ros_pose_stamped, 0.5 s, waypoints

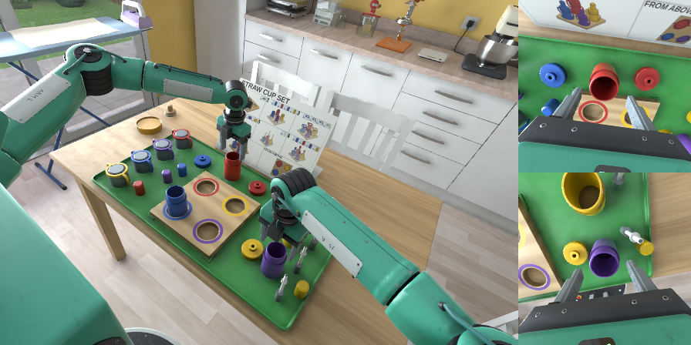R 505 -184 127, 0 0 -100, -3 -100 0, 76. L 712 146 131, -1 -1 -100, -2 -100 1, 76. Base. Camera 131 -329 721, 63 39 -67, 60 -80 10
right_pose: {position: {x: 0.5053, y: -0.1838, z: 0.1265}, orientation: {x: -1.000, y: 0.017, z: 0.001, w: 0.001}}
right_gripper: {position: 0.0760}
left_pose: {position: {x: 0.7115, y: 0.1461, z: 0.1306}, orientation: {x: 1.000, y: -0.012, z: -0.005, w: 0.004}}
left_gripper: {position: 0.0762}
base: {forward: 0.0000, left: 0.0000, turn_left: 0.000}

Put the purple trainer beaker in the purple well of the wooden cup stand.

right_pose: {position: {x: 0.5049, y: -0.1837, z: 0.1267}, orientation: {x: -1.000, y: 0.017, z: 0.001, w: 0.002}}
left_pose: {position: {x: 0.7178, y: 0.1462, z: 0.1247}, orientation: {x: 1.000, y: -0.008, z: -0.002, w: 0.004}}
base: {forward: 0.0000, left: 0.0002, turn_left: 0.000}
